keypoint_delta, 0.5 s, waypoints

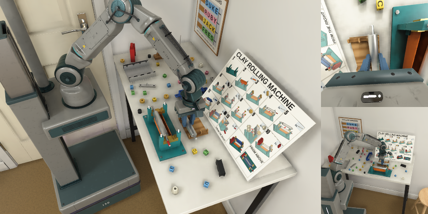R 114 761 651, 0 100 0, -95 0 -32, 24. Camera 796, 0 72 70, 100 0 0

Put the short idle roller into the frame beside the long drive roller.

R513401503388489463436474480
